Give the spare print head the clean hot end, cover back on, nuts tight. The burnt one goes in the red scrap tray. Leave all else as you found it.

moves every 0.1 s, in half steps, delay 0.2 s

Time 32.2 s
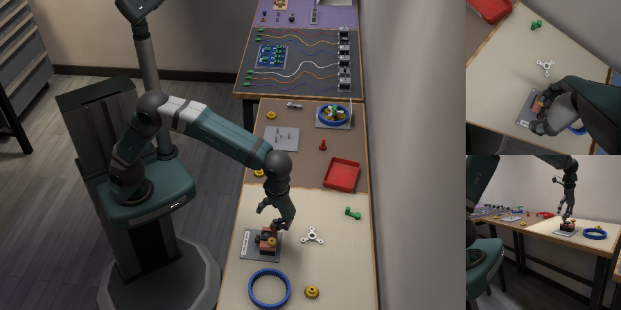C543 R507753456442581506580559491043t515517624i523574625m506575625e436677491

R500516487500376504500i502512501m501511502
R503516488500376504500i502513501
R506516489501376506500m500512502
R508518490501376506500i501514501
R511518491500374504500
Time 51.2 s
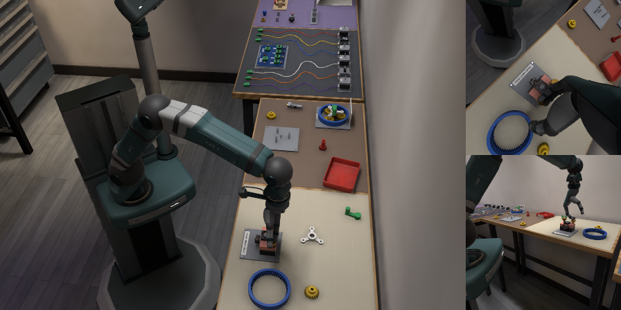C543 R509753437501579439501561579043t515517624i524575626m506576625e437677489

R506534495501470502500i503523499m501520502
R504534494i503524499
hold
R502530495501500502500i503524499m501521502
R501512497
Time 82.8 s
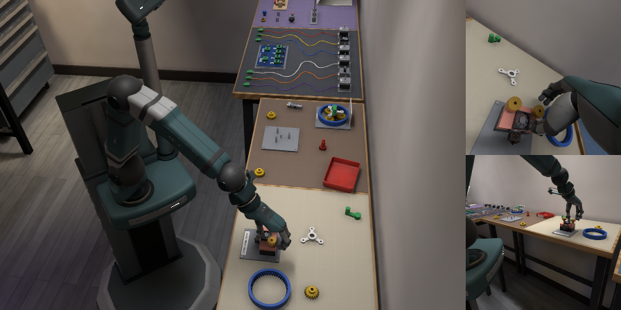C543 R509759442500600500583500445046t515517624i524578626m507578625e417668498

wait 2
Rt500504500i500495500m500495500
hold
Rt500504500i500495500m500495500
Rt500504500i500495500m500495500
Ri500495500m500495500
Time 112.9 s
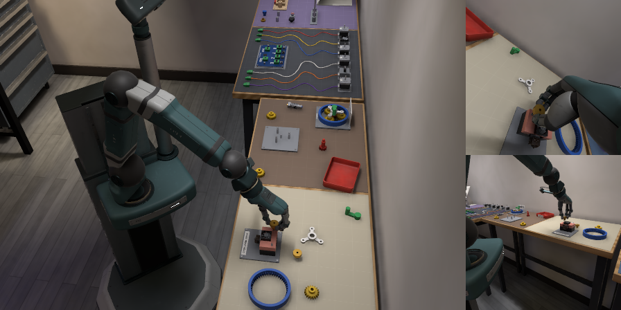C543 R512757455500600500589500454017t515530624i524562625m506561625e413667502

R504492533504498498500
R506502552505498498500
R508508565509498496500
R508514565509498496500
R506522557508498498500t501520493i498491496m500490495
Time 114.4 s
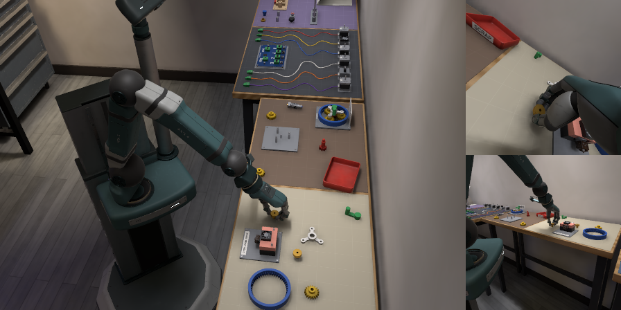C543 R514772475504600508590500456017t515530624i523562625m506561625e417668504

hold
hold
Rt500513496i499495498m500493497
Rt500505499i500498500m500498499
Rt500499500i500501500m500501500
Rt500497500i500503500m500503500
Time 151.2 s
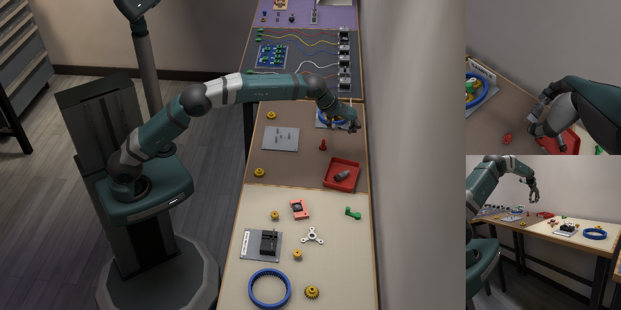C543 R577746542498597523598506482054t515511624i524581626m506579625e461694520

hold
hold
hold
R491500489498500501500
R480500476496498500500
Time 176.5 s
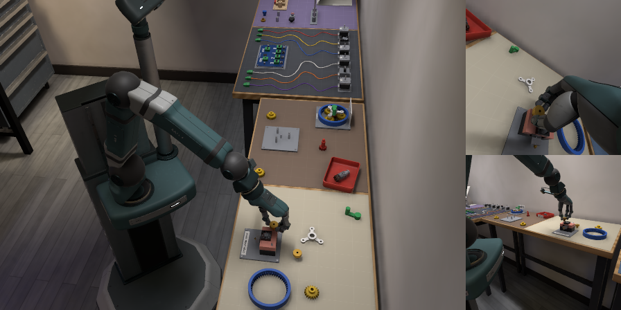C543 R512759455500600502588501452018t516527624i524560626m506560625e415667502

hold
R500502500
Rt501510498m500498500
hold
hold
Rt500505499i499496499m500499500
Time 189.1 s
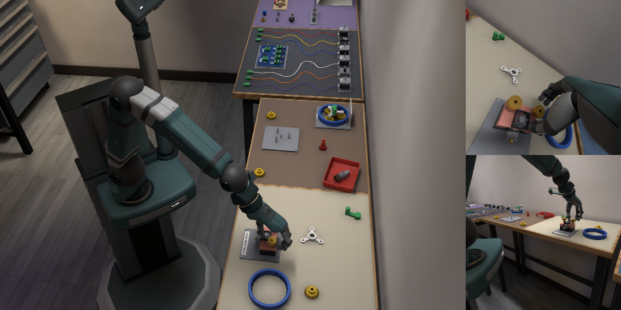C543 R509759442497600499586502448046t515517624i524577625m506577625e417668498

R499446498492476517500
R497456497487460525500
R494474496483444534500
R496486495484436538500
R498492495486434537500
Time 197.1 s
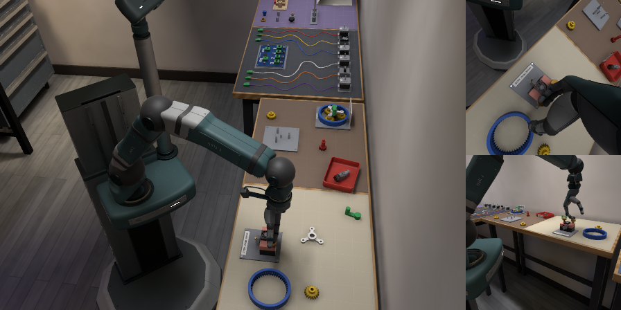C543 R507753438468580449542560568041t515517625i523573625m506573624e438679487

R489512505500624500500i501509501m500508502
R490514507500626500500i501510501m500508502
R493514510501626502500m500508502
R496514511503624501500i502511501m500508503
R500514511503624501500m501509503
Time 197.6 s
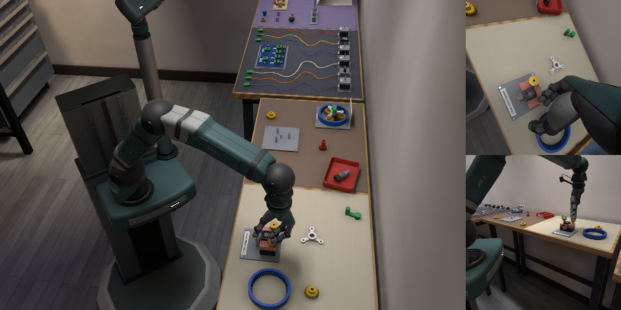C543 R504753442441580499580559500043t515517625i523574625m506575624e438680485

R502514510503624501500i502512501
R507514510503624503500m501510502
R509516509503624503500i502513500
R510516508503624503500
R511516506503624503500i502513500m500511502
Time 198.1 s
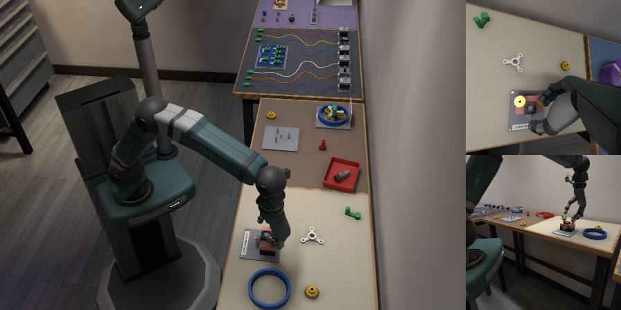C543 R507753447481581556528559424043t515517625i524575625m506575625e434677486

R514516502503624503500i502513501
R515516500503624501500m501511502
R513516494503624501500
R512518492503624501500i502513501m501511502
R511518491503624501500
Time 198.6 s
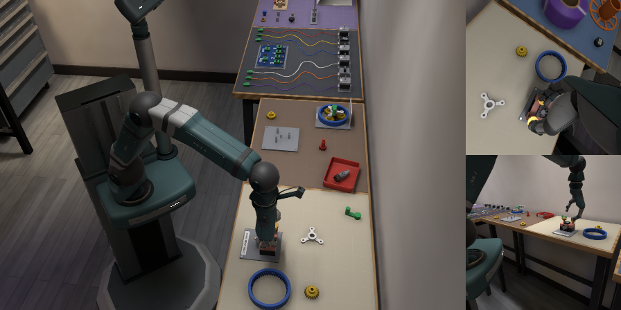C543 R513753446543580543445560442045t515517625i524576625m506577625e431675489

R508518490503616501500
R506518493501574502500
R505518496501530502500
R504518498i502514500
Rm500510503
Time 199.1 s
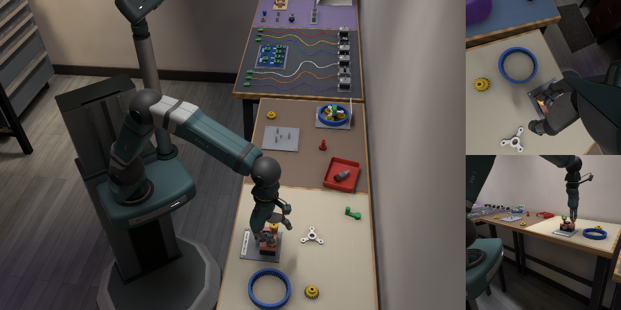C543 R514753443560580509421560488045t515517625i524576626m507577625e432675490

R502516499
R502504499
R500494500500494500500i502514500
R496494502499452498500m500509501
R494498505499408498500
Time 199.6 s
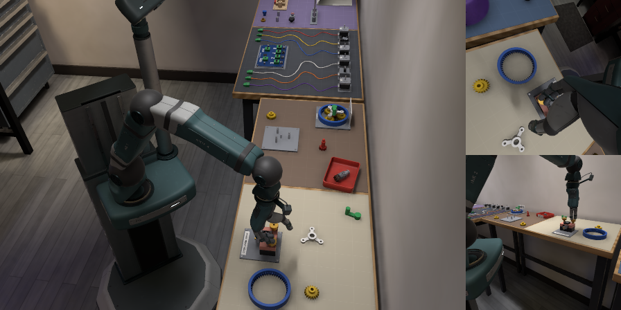C543 R515752443559580510421560487050t515517625i525582626m507581627e431675490

R493502508500384500500i501504500m500502500
R492504506500378500500i500501500m500499499
R491504504500378500500i500499500m500497499
R493504503500378500500i500498500m500495499
R492504501500378500500i500496500m500494499
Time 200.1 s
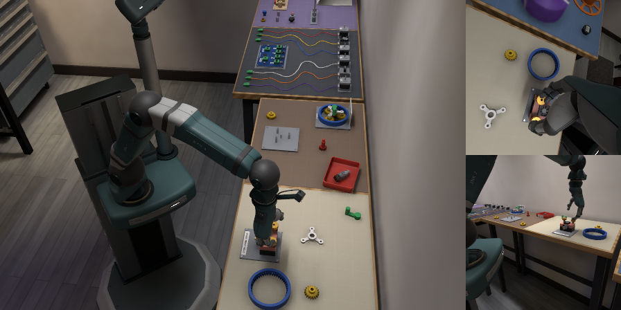C543 R511751446524580555467560427053t515517624i524586626m507584627e432675488

R489502500499378498500i500495500m500495499
R490502498499380498500i500495500
R491500495500380500500i500496500
R491500491500378500500i499497500m500499500
R493500490500378500500
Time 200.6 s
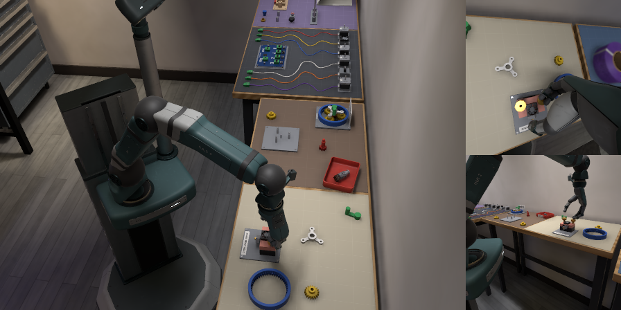C543 R506752445457580542558560445047t515517625i524579626m507578625e436678486

R496500491500378500500
R498500490500378500500
R500500489500378500500
R501500488500380500500
R505500491500380500500
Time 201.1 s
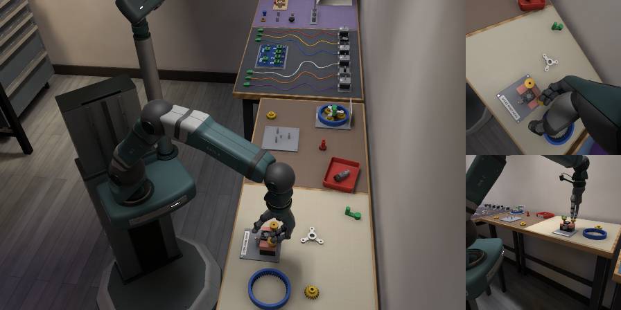C543 R505752441442580485578560519046t515517625i523578626m506577626e438680486

R507500492500378500500
R508500494501378502500
R508500494501378502500
R510500498500380500500
R511502500500388500500
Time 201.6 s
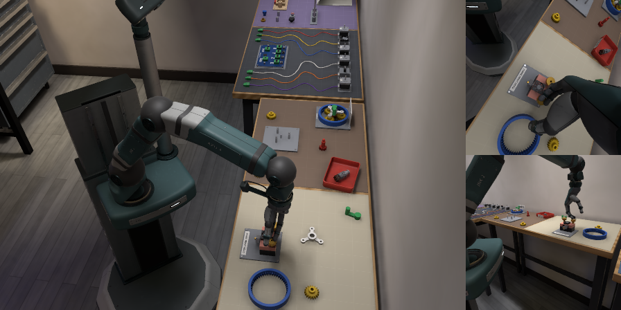C543 R508752437487580441516560578046t515517625i523578626m506577626e437678488

R508514499500428500500
R503524497500480500500
R497520497500544500500
R491516495500596500500i501503500
R489514494500618500500m500504501
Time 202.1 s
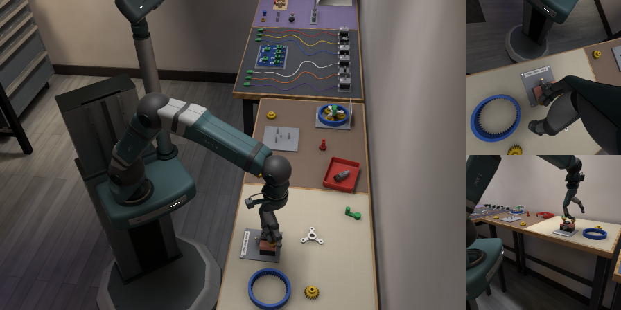C543 R510753438512580441484560578042t515517625i523573625m506574624e436677489

R488512497500624500500i501506501m500506502
R488512499500624500500i501507501
R487512501500624500500i502508501m500507502
R489512505500624500500i502509501m500508502
R491514509501624502500m501508502
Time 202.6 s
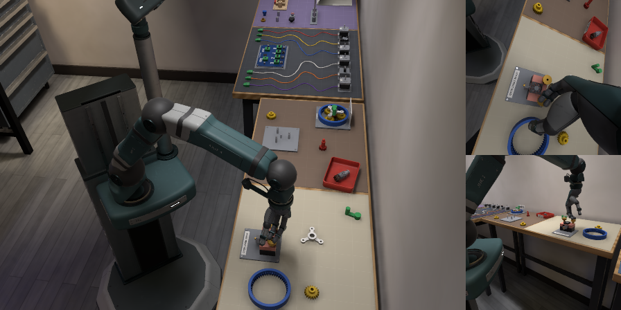C543 R505753439450580467568560543042t515517625i523574625m506574624e439680486

R493514510501624502500i502510501m501509502
R496514511501626502500
R499514512503626501500i502511502m500510503
R503514512503624503500
R505514511503624503500i502512502m500510503
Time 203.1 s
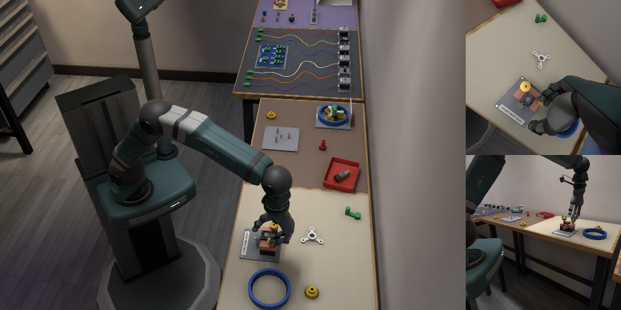C543 R505753444450581531569559457043t515517625i523574625m507575625e437679485

R509516511503624503500i503512501m500510502
R510516508503624503500i503513500
R514516507503624503500m500510502
R515516504503624503500i503513500m500510502
R515518500503624501500i503513500m500511502
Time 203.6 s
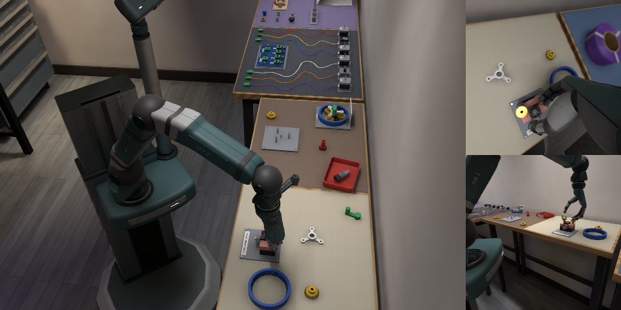C543 R510753447507580559492560420044t515517625i523576625m506576625e433676487

R514518496501624502500
R512518492503624501500
R511518491503622501500
R508518490501616502500
R506518493501574502500
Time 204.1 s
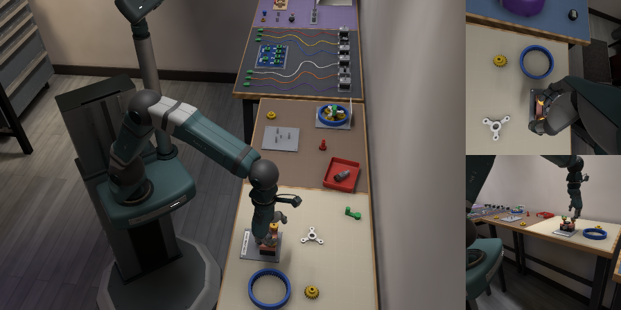C543 R514753444554580527429561464045t515517625i524577625m506577625e431674490

R505518496501530502500i503513501
R504518498
Rm500511502
R504516498i503514500
R502504499m500511501
R499494498500494500500
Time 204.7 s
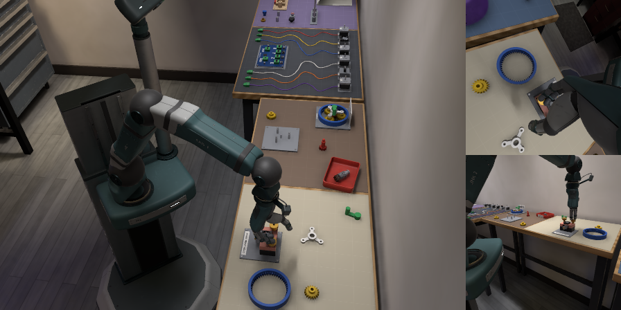C543 R514753443559580509421560489045t515517625i524577625m507577626e432675490

R496494502499452498500
R494498505499406498500
R493502508500384500500i501504500m500501500
R494504505500380500500i500502500m500498500
R493504503500378500500i500499500m500495500
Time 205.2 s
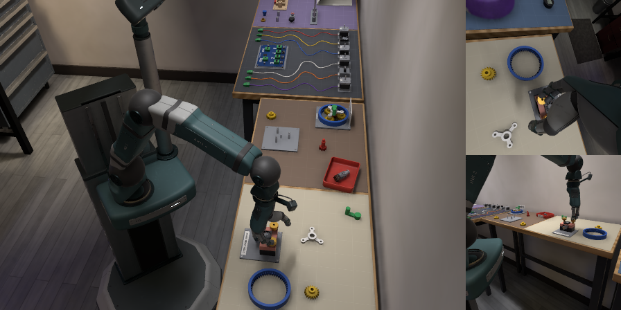C543 R513751445546580539439560448055t515517625i526586626m507586626e431675490

R493504503500378500500i500498500m500493499
R492504501500378500500i500496500m500493499
R489502500500378500500i500496500
R488500497500378500500i499496500
R489500496500378500500i499496500
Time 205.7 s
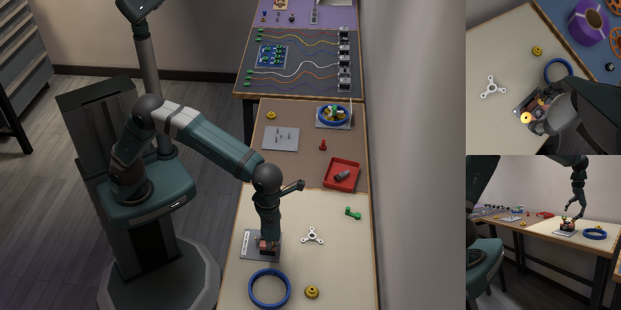C543 R508752447485580558520560423049t515517624i525582626m506578625e434677486

R492500493500380500500i499496500
R493500490500380500500
R495500489500378500500
R498500490500378500500
R500502491500378500500
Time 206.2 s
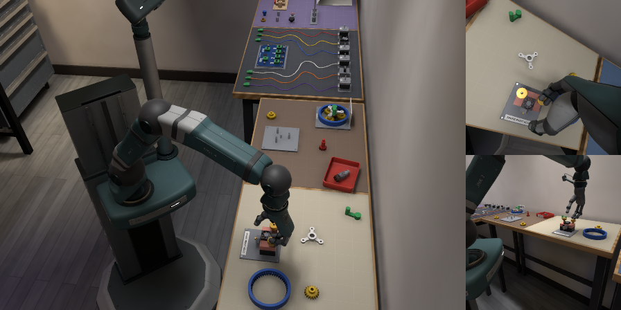C543 R504752443441580512578560484046t515517625i524577626m506578625e438679485

R502502490500378500500
R504500489500378500500
R507500490500380500500
R508500494500380500500
R509500496500378500500
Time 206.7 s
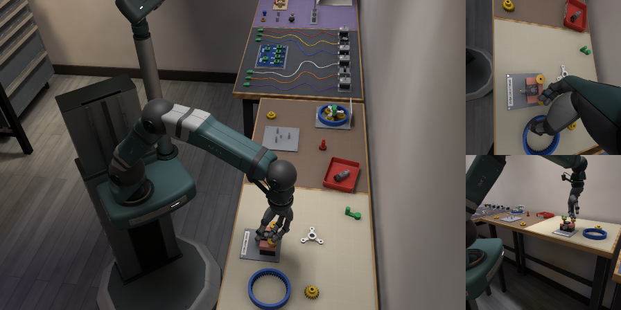C543 R506752438463580452549560563046t515517625i524577626m506578625e438679487

R510498498500378500500
R511502500500386500500
R508514499500428500500
R503524497500482500500
R496520495500546500500
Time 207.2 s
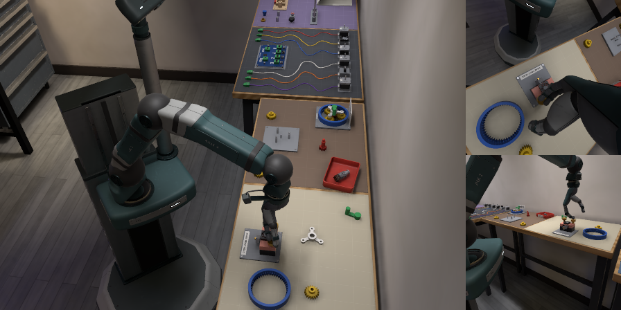C543 R511753437519580443476560576045t515517625i524577625m506577625e436677489

R492516493500594500500
R490514493500618500500i500505501m500504502
R489514496500624500500i501506501m500505502
R488514499500626500500i501507501m500506502
R487514501500626500500i501508501
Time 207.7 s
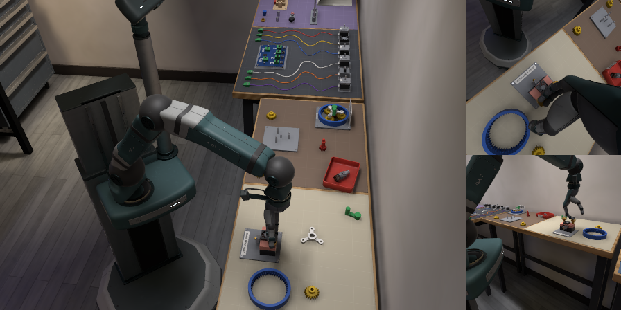C543 R508754438480580443526560575042t515517625i523573625m506574624e438679487

R488514503500624500500i501509501m501507502
R490514507501624502500i501510501m501508502
R493514508503624501500i501510501m501508502
R496514511503624501500i501511501m501508502
R499514512503624501500m501509503
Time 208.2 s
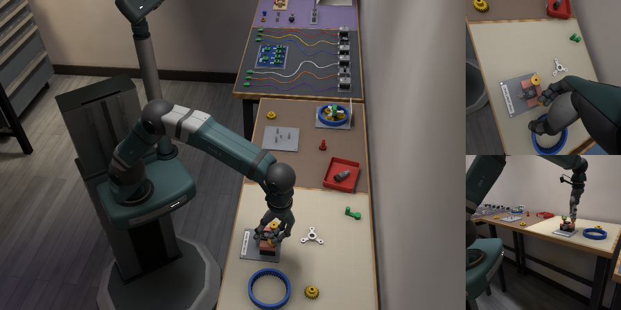C543 R505754441441580493580560509042t515517625i523574625m506575624e438680485

R501514513503624503500i501512501
R505514511503626503500m501509503
R509516509503624503500i501512501m501509503
R510516508503622503500i502512501m501510502
R512516508503624503500i502513501
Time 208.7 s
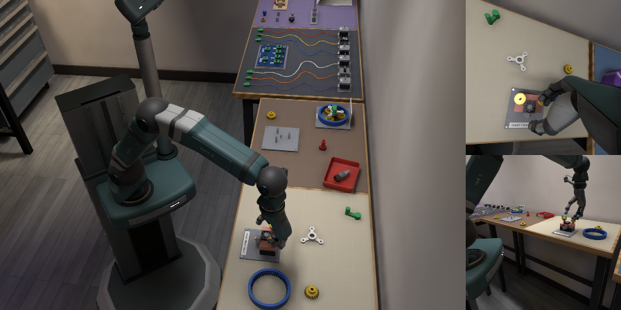C543 R507753446469581550544559432044t515517625i523575625m506576625e434677486

R514516502503624503500
R515518500503624503500m501510502
R514518496503624501500
R513518494501624502500i502513500
R511518491503624501500
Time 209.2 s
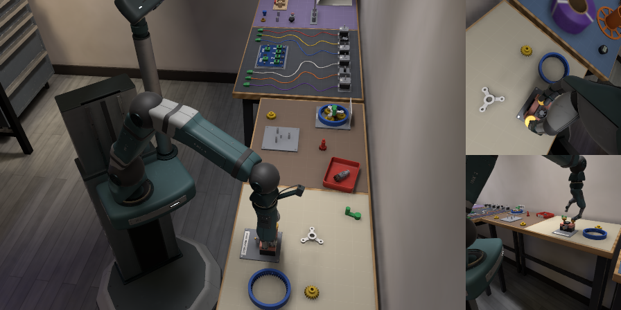C543 R512753446532580551459560431045t515517625i523576626m506577625e431675489

R508518490503616501500
R506518493501574502500
R505518498501530502500i502513500
hold
hold
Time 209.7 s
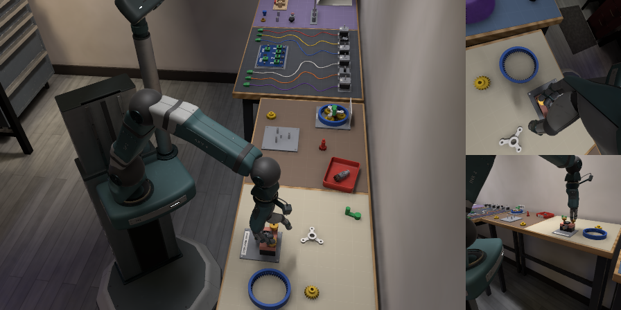C543 R514753443559580509421560489045t515517625i524576625m507577625e432675490

R502504499
R500494500500492500500i501514500
R496494502499452498500
R494498505499408498500i501509500
R493502508500384500500i501505500m500501500
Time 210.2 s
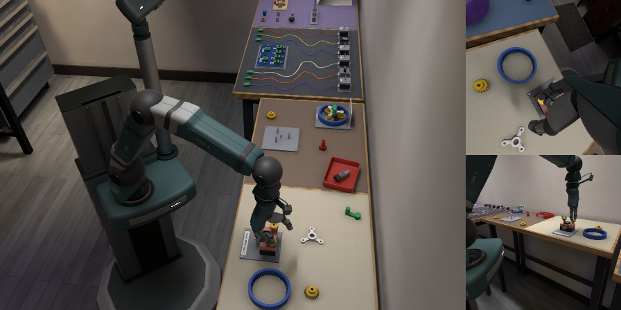C543 R514752444558580517423560477052t515517625i524584626m507584627e431675490

R494504505500380500500i501502500m500499499
R493504503500378500500i501500500m500496499
R493504503500378500500i500498500m500494499
R492504501500378500500i500497500m499494499
R489502500500378500500i500496500
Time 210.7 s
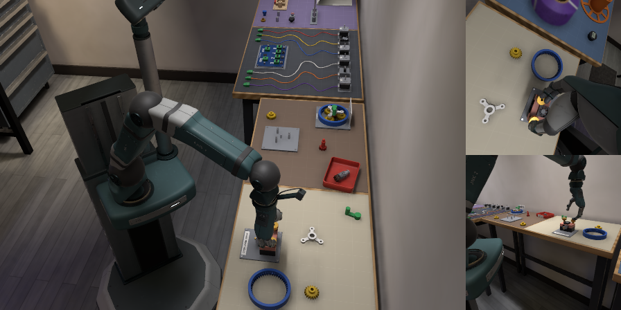C543 R511752447518580558475560424052t515517624i525585626m507583626e432676488

R489500496499378498500i500496500
R490500493500378500500i500495500m500499500
R492500493500378500500
R494502492500380500500
R494500492500378500500
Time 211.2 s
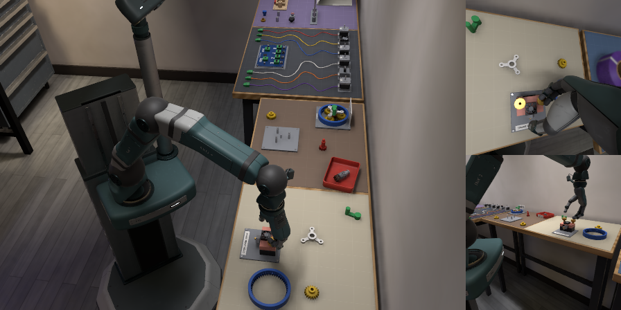C543 R506752445456580542558560445047t515517625i524579626m506577625e437679485

R497500488500378500500
R500500489500378500500
R502500490500380500500
R505500491500380500500
R507500490500378500500
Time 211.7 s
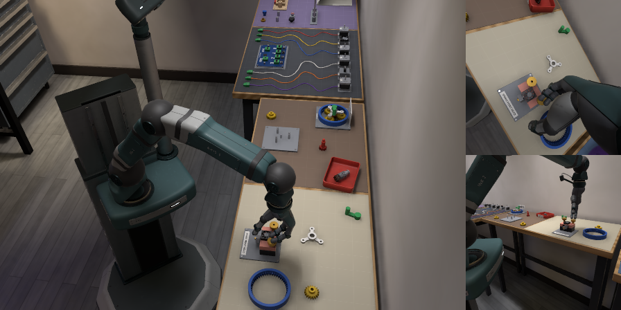C543 R505752440444580479575560528046t515517625i524578626m506577625e439680486

R508500494500378500500
R509500496500378500500
R510500498500378500500
R510502498501388502500
R508512499500428500500
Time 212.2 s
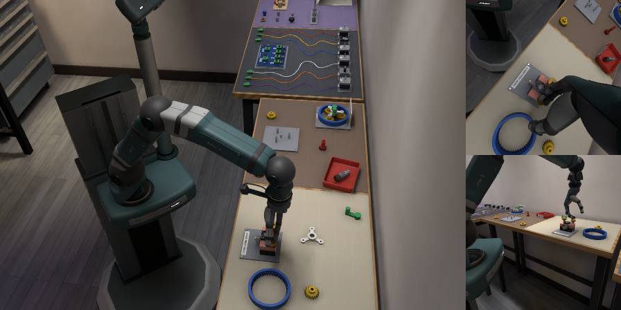C543 R509752437494580440508560579046t515517625i524578626m506577625e436677489

R503524497500480500500
R497520497500544500500
R493518494500596500500i500502500
R490514493500618500500i500505501m501504501
R489514494500624500500i500506501m501505502
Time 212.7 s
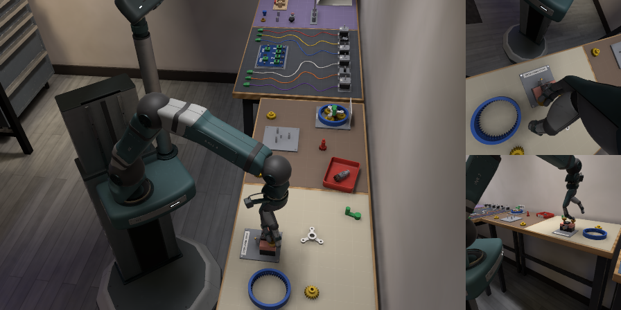C543 R510754438506580440492560579042t515517625i524573625m506574624e437678489

R488514499500624500500i500507501m501506502
R487514501500624500500i500508501m501507502
R489514505500626500500
R490514507501624502500i500509501m501508502
R493514508501624502500i500510501
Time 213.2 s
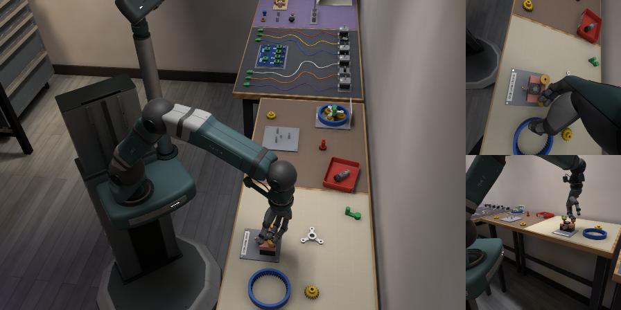C543 R505754440450580467568560543042t515517625i523573625m506574624e439680486

R496514511501624502500m501508503
R499514512503624501500i501511501m501509503
R500514511503624503500i501511501
R505514511503626503500i501512501m501509503
R507516510503626503500m501509502
